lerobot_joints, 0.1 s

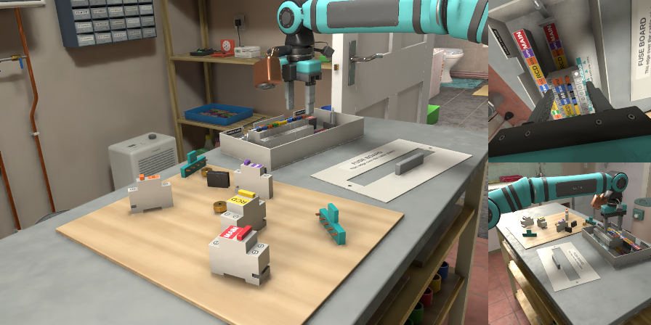R joints 5 25 67 0 88 -84, 900 -73 103, 0 0 -100, -98 18 0, 61. Base. Camera 235 829 377, 65 -67 -35, -73 -68 -6
{"j1.pos": 5.0, "j2.pos": 24.6, "j3.pos": 66.9, "j4.pos": 0.2, "j5.pos": 88.3, "j6.pos": -84.4, "grip.pos": 56, "forward.pos": 0.0, "left.pos": 0.0, "turn_left.pos": 0.0}

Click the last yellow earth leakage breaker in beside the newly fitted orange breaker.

{"j1.pos": 1.5, "j2.pos": 21.6, "j3.pos": 70.2, "j4.pos": 0.2, "j5.pos": 88.0, "j6.pos": -72.4, "grip.pos": 56, "forward.pos": -0.1, "left.pos": 0.0, "turn_left.pos": 0.0}
